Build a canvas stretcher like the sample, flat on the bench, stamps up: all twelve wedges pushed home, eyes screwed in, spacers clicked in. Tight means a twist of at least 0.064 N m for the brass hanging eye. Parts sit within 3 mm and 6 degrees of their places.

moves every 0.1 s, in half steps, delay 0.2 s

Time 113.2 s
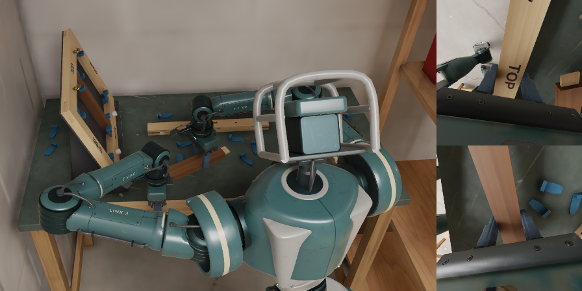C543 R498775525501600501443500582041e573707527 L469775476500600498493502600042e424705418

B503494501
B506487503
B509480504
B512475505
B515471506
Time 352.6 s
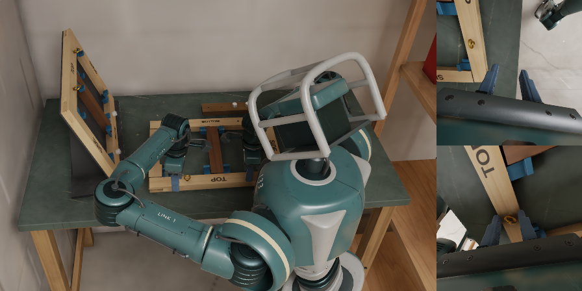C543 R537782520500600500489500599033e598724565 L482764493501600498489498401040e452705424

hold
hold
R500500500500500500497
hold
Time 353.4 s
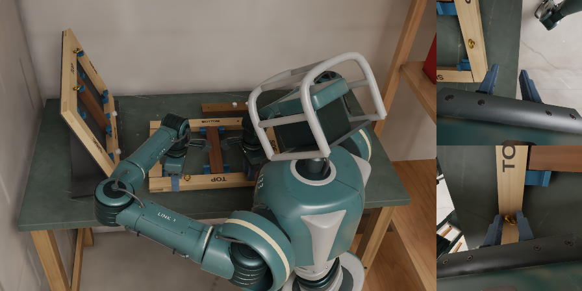C543 R537782520500600500462500593026e598724565 L482764493501600498489498401040e452705424

R500500500500500500497
hold
R500500500500500500497
hold
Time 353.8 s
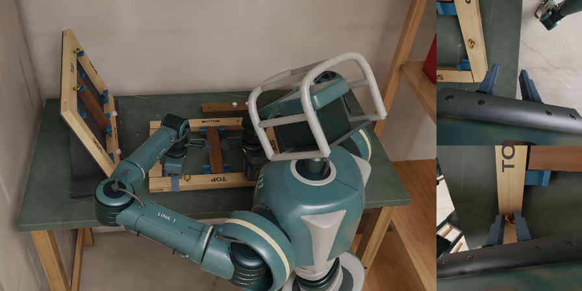C543 R537782520500600500463500593021e598724565 L482764493501600498489498401040e452705424

R500500500500500500497
hold
R500500500500500500497
hold
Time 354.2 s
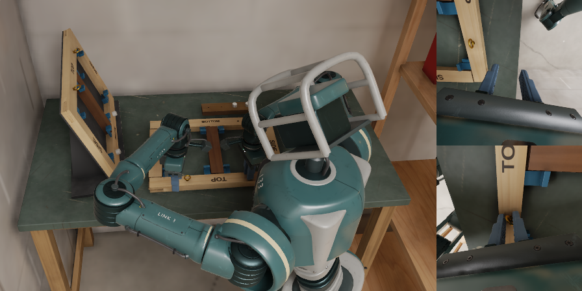C543 R537782520500600500463500593015e598724565 L482764493501600498489498401040e452705424

R500500500500500500497
hold
R500500500500500500497
hold
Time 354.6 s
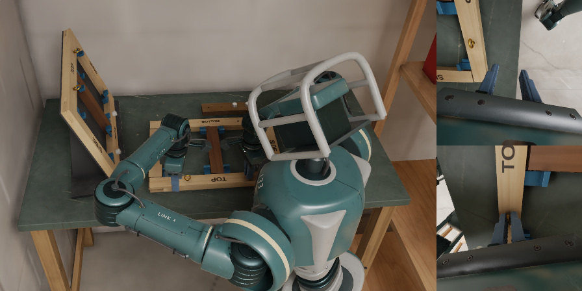C543 R537782520500600500463500593007e598724565 L482764493501600498489498401040e452705424

R500500500500502500500
R502502502500516500500
R504506503500530500500
R504506503500530500500
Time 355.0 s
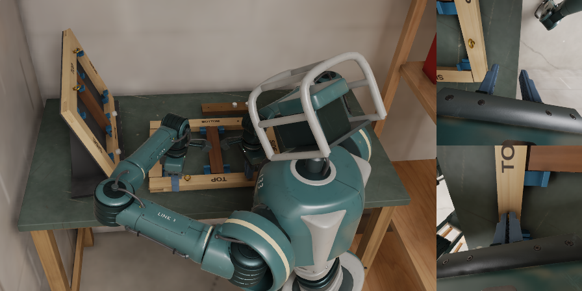C543 R537782520500600500463500593003e598724565 L482764493501600498489498401040e452705424

R504506503500522498500e498498500
R504506503500518498500
R504506503500518500500
R504506501500516500500
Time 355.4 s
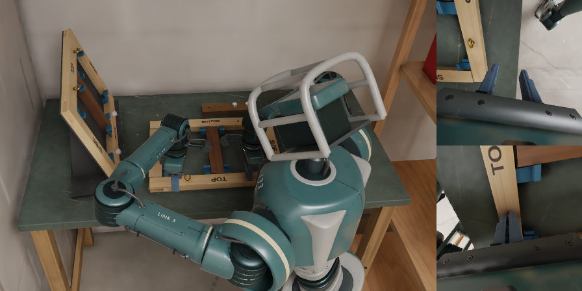C543 R537782520500600500480500598003e598724565 L482764493501600498489498401040e452705424

R504506501500516498500
R504506501500518498507
R504506501500518498507
R504506501500518498507
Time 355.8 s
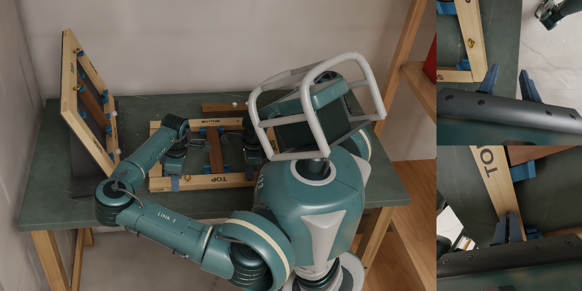C543 R537782520500600500493500600004e598724565 L482764493501600498489498401040e452705424

R502506500500516498507
R502506500500510500507
R502506500498506500507
hold
